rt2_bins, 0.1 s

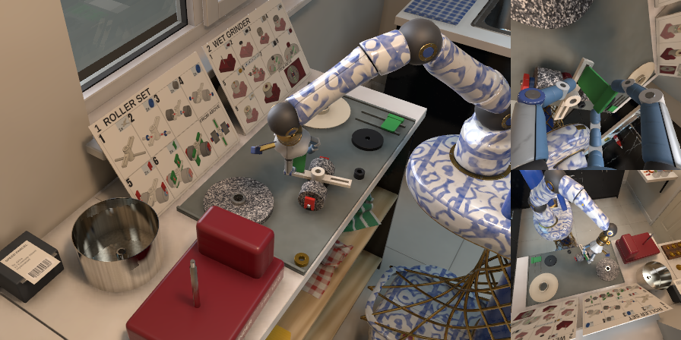R 469 265 999, 12 -53 -84, 22 -81 55, 59, tips 0 -42 147, 31 17 148, -31 17 148. Base. Camera -32 1269 1961, 39 -63 -67, -84 -54 1

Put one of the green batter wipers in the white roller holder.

0 128 129 127 123 127 128 175 128 128 128 128 128 128 128 128 128 128 128 128
